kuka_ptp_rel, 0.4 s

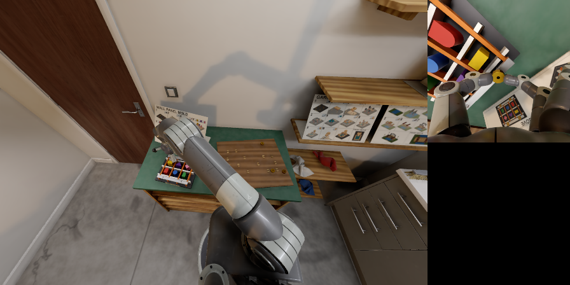R joints -52 66 -8 69 -4 50 -1, 531 507 918, 5 3 -100, 87 49 6, 20, tips 0 -23 158, 30 126 156, 0 20 159, -30 126 156. Torso joints 930. Base. Camera 14 164 1791, 60 6 -79, 9 -100 0

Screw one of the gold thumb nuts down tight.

PTP_REL {A1 0.06, A2 -0.95, A3 0.28, A4 1.18, A5 -0.36, A6 -0.67, A7 -0.85}
GRIP(4.8)
SET_thumb({thumb_x 0.0, thumb_y -12.8, thumb_z 7.5})
SET_middle({middle_x 0.0, middle_y 19.8, middle_z 12.3})
